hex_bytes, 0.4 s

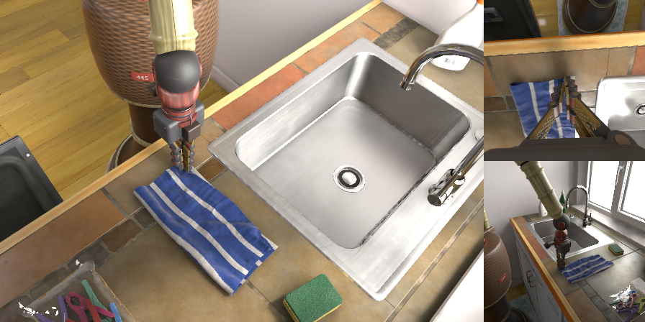R -66 810 562, 0 100 0, 73 0 69, 1. Camera 1006, 7 81 58, 100 -9 0

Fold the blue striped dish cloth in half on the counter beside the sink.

7CF784700800800800FF8
